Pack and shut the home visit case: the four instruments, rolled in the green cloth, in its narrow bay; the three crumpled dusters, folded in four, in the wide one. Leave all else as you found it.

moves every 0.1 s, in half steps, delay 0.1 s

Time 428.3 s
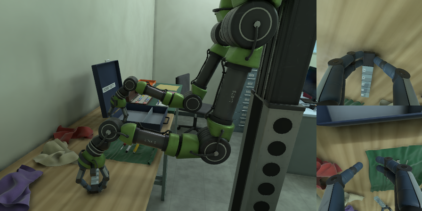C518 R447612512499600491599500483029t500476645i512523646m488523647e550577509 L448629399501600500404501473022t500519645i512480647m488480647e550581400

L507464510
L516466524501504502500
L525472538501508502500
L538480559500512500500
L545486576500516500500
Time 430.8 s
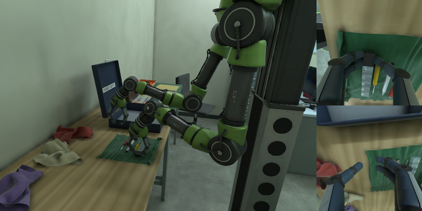C518 R447612512499600491599500483029t500476645i512523646m488523647e550577509 L481628459500600499401501517022t500519645i512480647m488480647e563582399

L478500503
L478498503
L478498503
L478498503
L478498505
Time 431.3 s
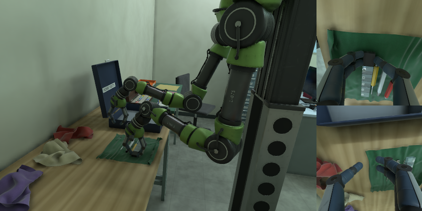C518 R447612512499600491599500483029t500476645i512523646m488523647e550577509 L477629459501600500401501517022t500519645i512480647m488480647e560582401

L480498502
L480498504t500480492i500520492m500521491
L478498503
L480500502
L484500501
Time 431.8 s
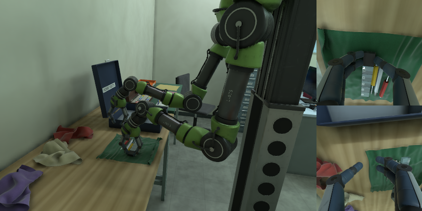C518 R447612512499600491599500483029t500476645i512523646m488523647e550577509 L472629460501600500401501517022t500519645i512480646m488480647e557582404

L488498502
L492498502
L496498501
hold
hold
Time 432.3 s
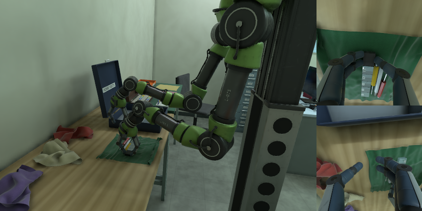C518 R447612512499600491599500483029t500476645i512523646m488523647e550577509 L470629461501600500401501517022t500519645i512480646m488480647e555582405

hold
hold
L502492499
L504486499
L504476499
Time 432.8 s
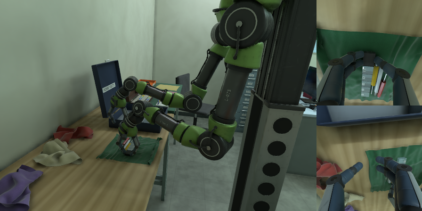C518 R447612512499600491599500483029t500476645i512523646m488523647e550577509 L469628461501600500401501517022t500519645i512480646m488480647e555582405

L502472499
L492474502
L480482504
L470490505
L464494507
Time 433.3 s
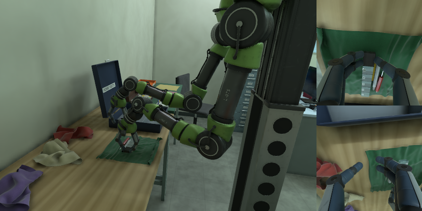C518 R447612512499600491599500483029t500476645i512523646m488523647e550577509 L468624461501600500401501517022t500519645i512480646m488480647e553581406

L464496507
L469498508
L478502505
L489506504
L494508502
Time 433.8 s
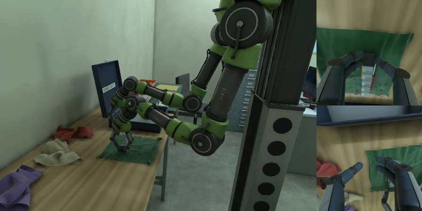C518 R447612512499600491599500483029t500476645i512523646m488523647e550577509 L461624463501600500401501517022t500519645i512480646m488480647e548580409

L498508501
L500508500
L502506499
hold
hold
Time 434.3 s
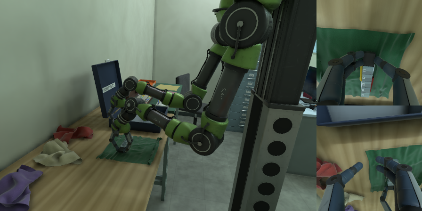C518 R447612512499600491599500483029t500476645i512523646m488523647e550577509 L461626463501600500401501517022t500519645i512480646m488480646e547580410

hold
hold
L502500499
L502502499
hold
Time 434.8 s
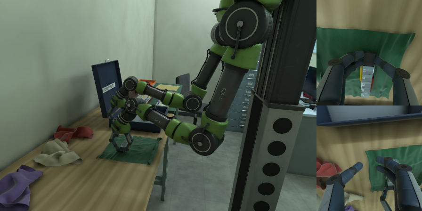C518 R447612512499600491599500483029t500476645i512523646m488523647e550577509 L461626463501600500401501517022t500519645i512480646m488480646e548580410

hold
hold
Lt500489497i500510497m500510497
Lt500499500i500500501m500500501
Lt500501500i500498500m500498500
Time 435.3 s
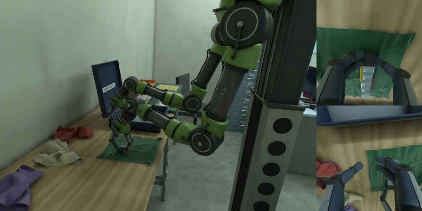C518 R447612512499600491599500483029t500476645i512523646m488523647e550577509 L461626463501600500401501517022t500520646i512480646m488481646e548580410

Lt500502499i500497500m500497500
Lt500503499i500496499m500496499
Li500497500m500497500
Li500498500m500498500
Lt500502500
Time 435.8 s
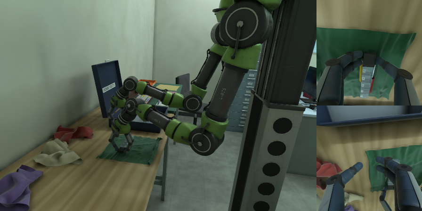C518 R447612512499600491599500483029t500476645i512523646m488523647e550577509 L461627463501600500401501517030t500524645i512476646m488476646e548580410

hold
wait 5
R502500499t500499500i500501500 L501496497t500498500i500501500m500501500
R503502497499500498500 L501492497t500495499i500504499m500504499
R505506496501500497500 L501486497t500498500i500501500m500502500
R505510494503500497500 L501480496t500501500m500500501
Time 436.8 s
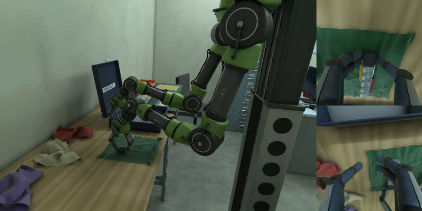C518 R447613512499600491599500483030t500476645i512523647m488523647e550577509 L461626463501600500401501517030t500524645i512477646m488477646e548580410

R506512492503500497500 L501474496t500502501m500498501
R506516492505500496500 L496472495
R507516489505500494500 L489474493
R507518489505498494500 L479478492499500498500
R507516489505498494500 L463488491499500496500
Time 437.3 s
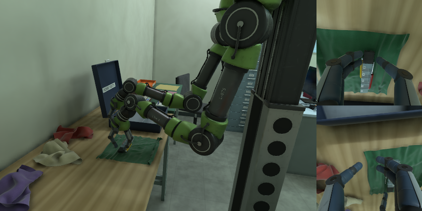C518 R448615510502600494599497483031t500475645i512524647m488523647e549577509 L460622462501600500401501517030t500525646i512477646m488476647e547580410

R507518489 L451494490498500494500
R508518491505500496500 L439500488498500494500
R508518491505500494500 L435504487498500494500
R506516492 L439504488498500494500
R506512492503500497500 L446504490498500494500
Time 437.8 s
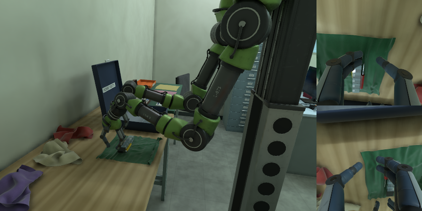C518 R449619509505600497599494484031t500475645i512524647m488523647e549577508 L450621460504600499401504517030t500525646i512477646m488476647e539578413

R505510494503500497500 L458502492
R505506494 L471502495
hold
L495500497500500500500
hold
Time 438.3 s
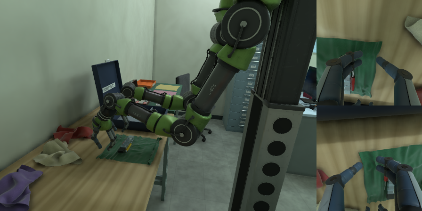C518 R450621507508600499598492484031t500475645i512524647m488523647e549576507 L442622459507600498402507517030t500525646i512477646m488476647e531575416

hold
hold
R502504499t500502500i500499500m500499500 L501502497t500498499m500502499
R502510499501500502500t500506498i500496499m500496499 L501508497501500502500t500492498i500504499m500506498
R501518497501500504500t500502500i500499500m500499500 L501518496501500504500t500497499i500501500m500503499
R501524496500500506500t500506498i500495499m500495499 L501524496502500506500t500492498i500506499m500506499
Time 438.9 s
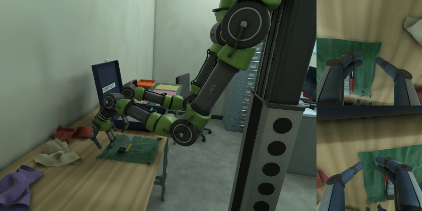C518 R450622507507600499598493484026t500478645i512522646m488521646e549576507 L442623458507600498402507517025t500521645i512478646m488479646e531575416

R501528496500500506500t500500501i500499500m500499500 L498528494502500506500t500502501i500500501m500499501
R501528496500500506500t500505499i500496499m500496499 L498528494502500506500
R501524496502500506500t500497502i500501501m500502501 L498524494502500506500
R499520496t500497501m500502501 L501520496
R501512497501500504500i500502501
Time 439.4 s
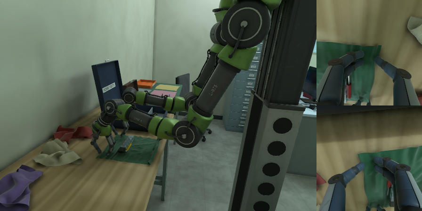C518 R450628507503600499599497484022t500481645i512520646m488519646e551577507 L441628457503600500401504517024t500521645i512479647m488480646e533576415

hold
hold
L502500499
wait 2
R502500499
R502502499 L502502499
R502504499 L502504499
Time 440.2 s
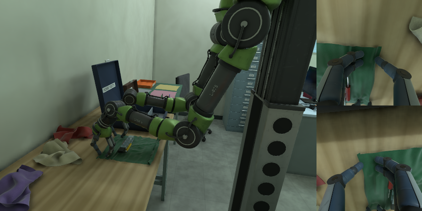C518 R450629507502600500599498484026t500478646i512521647m488521647e552577507 L441629457503600500401503517025t500522645i512479647m488479646e533576414

R502506499 L502508499
R502506499 L502508499
R502506499 L502510499
R502506499 Lt500502501
hold
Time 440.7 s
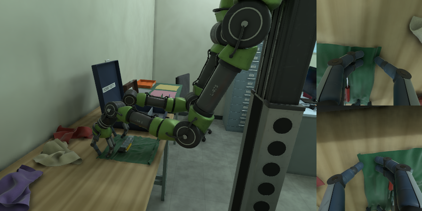C518 R449630507502600500599498484026t500478645i512521647m488521647e552577507 L441630457502600500401502517024t500521645i512479647m488479647e533576414

hold
Rt500504500i500496500m500495500 Lt500498501i500504500m500504500
Rt500505500i500495500 L504508499t500497501i500505500m500505500
Ri500495500m500495500 L504506499t500497501
Rt500505500i500495500m500494500 Lt500496500i500505500m500505500
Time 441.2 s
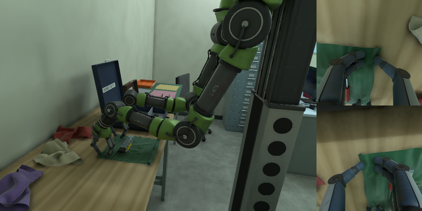C518 R449630507501600500599499484020t500480645i512518647m488518647e552577507 L440630457502600500401502517019t500519645i512482647m488482647e533576414

Rt500505500i500495500m500495500 Lt500496500i500505500m500505500
R504504501t500505500i500495500m500495500 L506506498t500496500i500505500m500505500
Rt500505500i500495500m500494500 Lt500496500i500505500m500505500
Rt500505500i500495500 Lt500496501i500505500m500505500
Rt500505500i500495500m500494500 Li500505500m500505500
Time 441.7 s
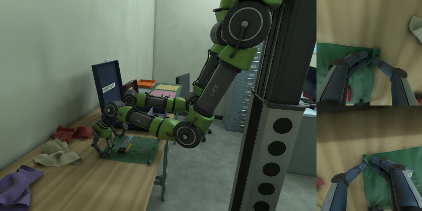C518 R449630507502600500599498484008t500486645i512511647m488511647e552577507 L441630457502600500401502517007t500513645i512489647m488489647e533576414

Rt500505500i500495500m500494500 Lt500496501i500505500m500505500
R504504499t500505500i500495500m500494500 Lt500496500i500505500m500505500
Rt500505500i500495500m500494500 Lt500495500i500505500m500506500
Rt500505500i500495500m500494500 Lt500495500i500505500m500506500
Rt500506500i500494500 L504506499t500501500i500506500m500506500
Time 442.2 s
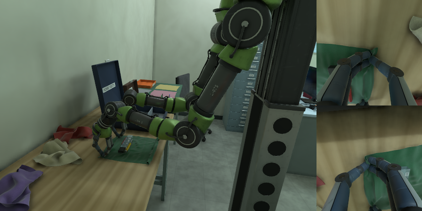C518 R449630506502600500599498484000t500492646i512506647m488505647e552577507 L441630457502600500401502517000t500508646i512494647m488494647e533576414

Rt500503499i500497499m500498499 Lt500489494i500510495m500510495
Rt500514493i500488494m500488494 L502506499t500477487i500519490m500519490
Rt500526485i500479489m500479489 Lt500468479i500525484m500525484
R504504501t500533478i500473484m500472484 Lt500469480i500524485
Rm500473484 Lm500523486
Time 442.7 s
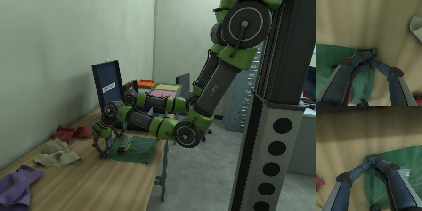C518 R449630506502600500599498484000t500493646i512504647m488503647e552577507 L441630457503600500401503517000t500508645i512497647m488498646e533576414

L504504499i500524486
hold
L504506499
hold
R502504499
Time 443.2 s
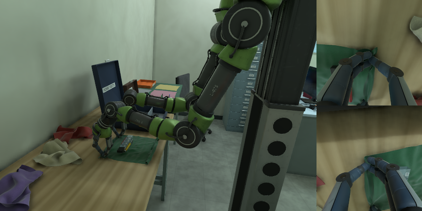C518 R449630506502600500599498484000t500493646i512504647m488502647e552577507 L441630457502600500401502517000t500507645i512497647m488498646e533576414

hold
R502506499
hold
R504504501
hold
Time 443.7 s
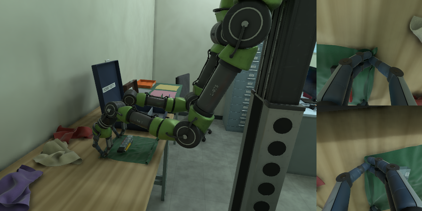C518 R449630506502600500599498484000t500493646i512504647m488502647e552577507 L441630457502600500401502517000t500507645i512497647m488498646e533576414

hold
hold
hold
R504502499 L504504499500500500500
R504500499500500500500 L504502499499500503500
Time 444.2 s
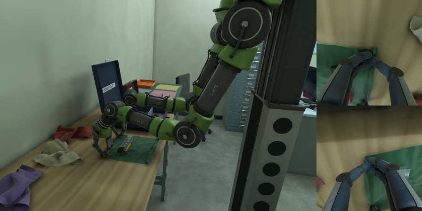C518 R449630506502600500599498484000t500493646i512504647m488502647e552577507 L441630457502600500401502517000t500507645i512497647m488498646e533576414

R505498496501500502500 L506498500499500504500
R507492496501500504500 L509494501500500506500
R509486495502502506500 L511488503501500508500
R511482494501502508500 L514480504501500510500
R515478493502502512500 L518478503502500512500
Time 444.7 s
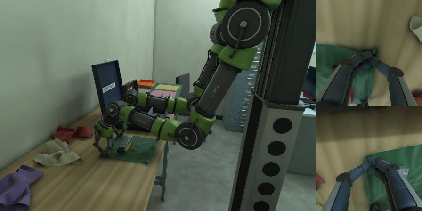C518 R450629506499600500599501483000t500493646i512504647m488502647e554578507 L442629458499600500401499517000t500507645i512497647m488498646e535577414

R520480491502500512500 L521476502502500512500
R523474493503500516500 L523476499502500514500
R525474494503500516500 L527474498503500516500
R525474494503500516500 L526474496503500516500
R523478495502500514500 L524478497502500514500
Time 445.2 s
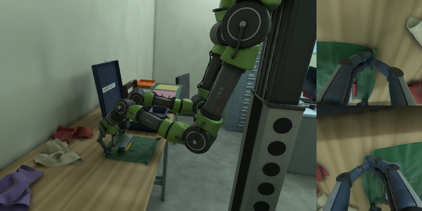C518 R454624505490599502598510483000t500494645i512504647m488502647e561580507 L446624458489599501402489517000t500507645i512497647m488498646e542579411

R520482496501500510500 L520482498501500510500
R511488496501500508500 L514488498502500508500
R508494498
L504498499501500502500
hold
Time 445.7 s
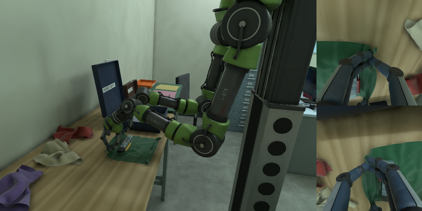C518 R456621504484599503597517483000t500494645i512504647m488502647e568581507 L449621457483599503403483517000t500507645i512497647m488498646e548581408

hold
hold
hold
hold
hold
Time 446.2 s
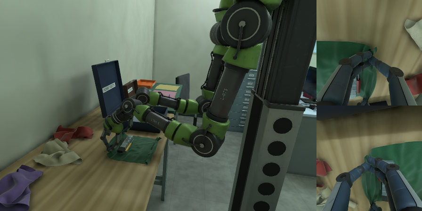C518 R456621504484599503597517483000t500494645i512504647m488502647e568581507 L449621457483599502403483517000t500507645i512497647m488498646e548581408

hold
hold
hold
hold
hold
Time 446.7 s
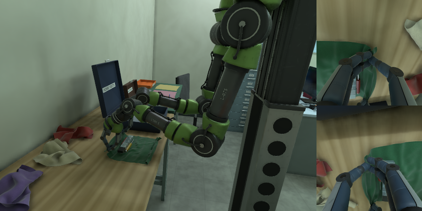C518 R456621504484599503597517483000t500494645i512504647m488502647e568581507 L448621457483599502403483517000t500507645i512497647m488498646e548581408

hold
hold
hold
hold
hold
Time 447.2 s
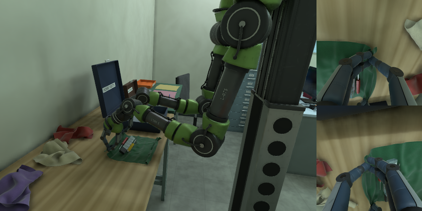C518 R456621504484599503597517483000t500494645i512504647m488502647e568581507 L448621457483599502403483517000t500507645i512497647m488498646e548581408

hold
R504498501501500502500 L504498499501500502500
R508496499 L508496498
R515496500501500504500 L513494496502500506500
R520494498502500506500 L519494494501500508500
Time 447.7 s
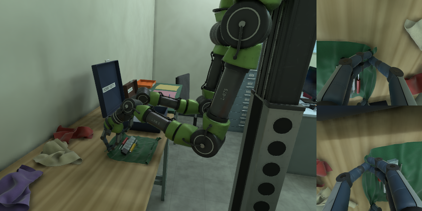C518 R457621504483598503597517483000t500494645i512504647m488502647e569581507 L449621457482598503403482517000t500507645i512497647m488498646e548581408

R525494498501500510500 L525494494501500510500
R529492499502500512500 L527492493501500510500
R531494499502500512500 L531492492501500510500
R531496499502500512500 L531494492502500512500
R532498496502500512500 L531500492502500512500
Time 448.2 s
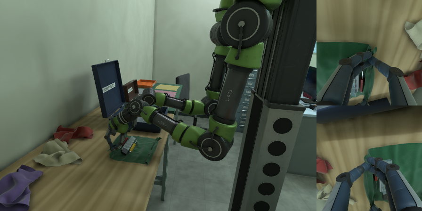C518 R462620504476597504596524483000t500494645i512504647m488502647e576582507 L453620456476597503404476516000t500507645i512497647m488499646e554582404

R532502496502500512500 L531502492504500511500
R532502496504500511500 L532504494504500511500
R532506496501500510500 L532506494504500511500
R532506494501500510500 L530508495501500510500
R530510495501498510500 L530510495501500510500
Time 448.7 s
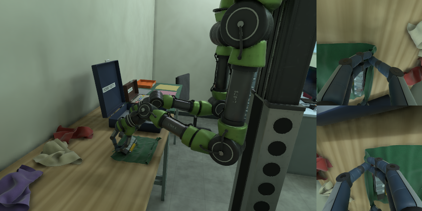C518 R468621503468595505593532484000t500494645i512504647m488502647e588582509 L460621455467594505407467516000t500507645i512497647m488499646e564582398

R528510495502500508500 L528510495
R524510497502500508500 L523510495500500506500
R518508496 L518508496501500504500
R512508498 L514506498501500504500
R508504498
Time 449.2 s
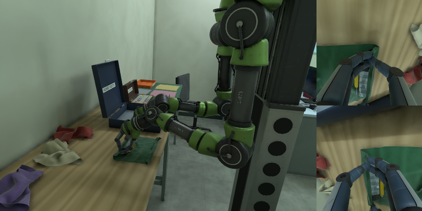C518 R472623503464593506592536484000t500494645i512504647m488502647e593581510 L464623454464593506408463516000t500507645i512497647m488499646e568582395

L504502499
hold
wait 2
L504498499
R504496499 L506496498
R508492499 L508492499
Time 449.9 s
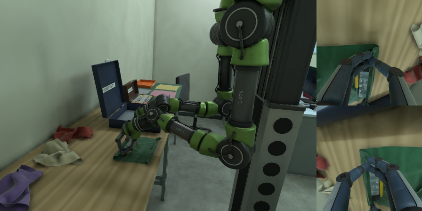C518 R473623502464593506592537484000t500494645i512504647m488502647e594581510 L464623454463593506409463516000t500507645i512497647m488499646e569582394

R512490498 L512490498
R514488498 L514488498
R518488496 L518488496
R520490496 L518490496
R522494497 L520492496
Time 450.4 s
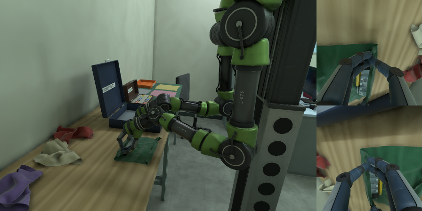C518 R474621502464593506592537484000t500494645i512504647m488502647e596581510 L466621453463593506409463516000t500507645i512497647m488499646e570582393

R522496497 L522496495
R522498497 L524498497
R524500497 L524500497
R523500495 L524500497
R522500495 L522500495
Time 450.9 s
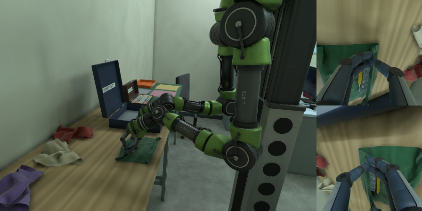C518 R479621501464593506592537484000t500494645i512504647m488502647e600580511 L470621453463593506409463516000t500507645i512497647m488499646e572581390

R518500496 L520500496
R516500497 L514500498
L510500499
hold
hold
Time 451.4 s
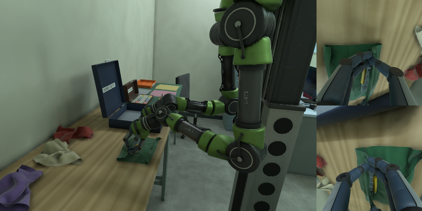C518 R482621501464593506592537484000t500494645i512504647m488502647e603579513 L474621452463593506409462516000t500507645i512497647m488499646e574581388

hold
hold
hold
hold
hold
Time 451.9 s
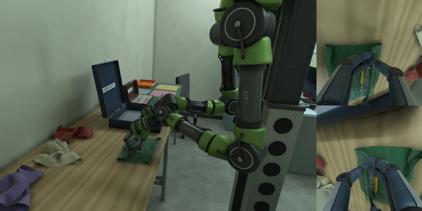C518 R482621501464593506592537484000t500494645i512504647m488502647e603579513 L474621452463593506409463516000t500507645i512497647m488499646e574581388

hold
hold
hold
hold
hold
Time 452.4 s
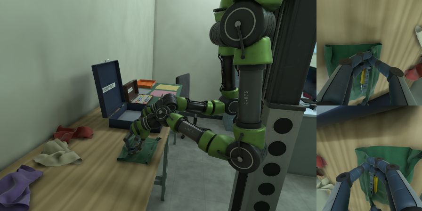C518 R482621501464593506592537484000t500494645i512504647m488502647e603579513 L474621452463593506409463516000t500507645i512497647m488499646e574581388

hold
hold
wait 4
R500498500 L500498500
R494496502499500498500 L494496502499500498500
R484494503499500496500 L484494503498500494500
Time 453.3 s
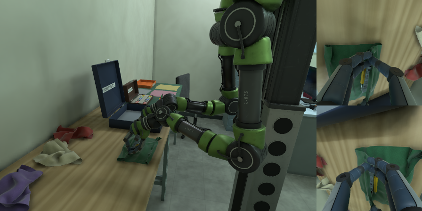C518 R482621501464593506592537484000t500494645i512504647m488502647e603579513 L474621452463593506409463516000t500507645i512497647m488499646e574581388

R476492503498500492500 L474492504499500492500
R466490505499500490500 L466490505499500490500
R460490506498500488500 L460490506498500488500
R456490508498500488500 L456490508498500488500
R456492508498500488500 L456492508498500488500
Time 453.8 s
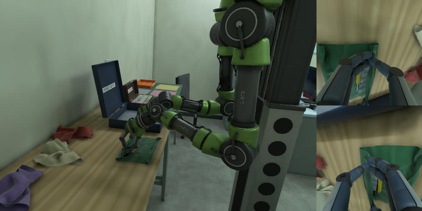C518 R477620502469595506593532484000t500494645i512504647m488502647e595581510 L469620453468595505407468516000t500507645i512497647m488499646e570582393

R456496508498500486500 L456496508498500486500
R456498508498500486500 L456498506496500487500
R454502508498500486500 L456500506496500487500
R454504508498500486500 L454502506498500486500
R454506508498500486500 L456506508498500486500
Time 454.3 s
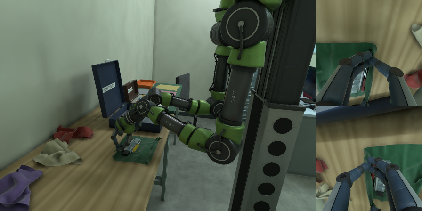C518 R468619503478597504596522483000t500494645i512503647m488502647e582582508 L460619455477597503404477516000t500507645i512497647m488499646e559582401

R456508508498500486500 L456508508498500486500
R458510507497500484500 L458512507498500486500
R460514506497500484500 L458514507497500484500
R462518506497500484500 L460518506497500484500
R462522506497500484500 L462522506497500484500
